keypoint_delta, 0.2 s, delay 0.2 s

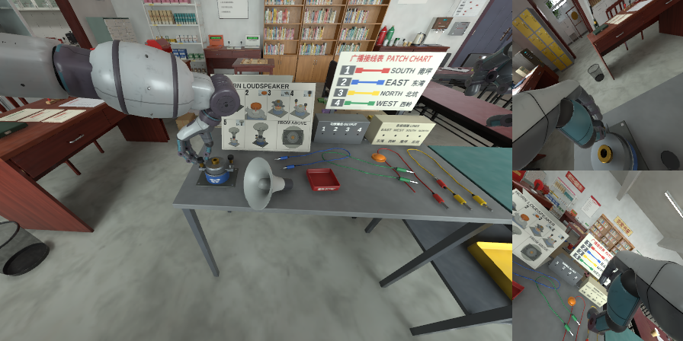R 461 129 348, 19 91 38, 1 -39 92, 40, tips 22 17 145, 22 99 147, 9 54 93. L -204 376 500, 1 100 1, 100 -1 0, 15, tips 23 -40 153, 29 -75 154, 6 -75 153. Base. Camera 1273, 0 66 75, 100 0 0

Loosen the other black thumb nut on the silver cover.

R500500499499501497499497505t499500500i499500499m500500501 L500502499501501499492499495t499502499i499497500m500497500 B500500500
